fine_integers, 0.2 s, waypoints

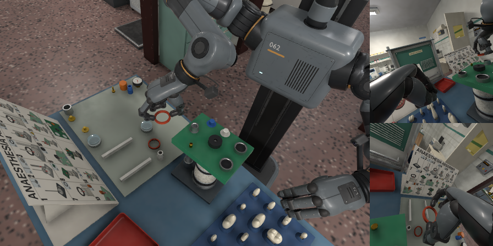R 540 -181 235, -1 1 -100, 71 -70 -1, 23, tips 16 19 108, 26 73 109, 6 45 64, -13 42 57. L 530 177 235, 23 -52 -82, -84 32 -44, 0, tips 16 -38 123, 24 -49 124, 6 -50 124, -13 -51 121. Base. Camera 849 101 723, -53 -35 -77, -62 78 7
54048,-18069,23512,-28903,-12053,51,2325,1622,1920,10787,2636,7314,10937,560,4475,6364,-1348,4218,5730,52957,17698,23519,15413,-24751,9067,0,1568,-3814,12317,2364,-4898,12435,560,-5006,12400,-1296,-5148,12104,0,0,0

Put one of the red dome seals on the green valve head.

53988,-12897,24732,-28609,-12646,46,842,1748,2606,10656,2540,6690,10736,560,4487,6396,-1343,4212,5783,52958,17724,23506,15404,-24743,9078,0,1584,-4116,12241,2363,-5188,12432,560,-4992,12333,-1347,-5212,12105,1,0,2
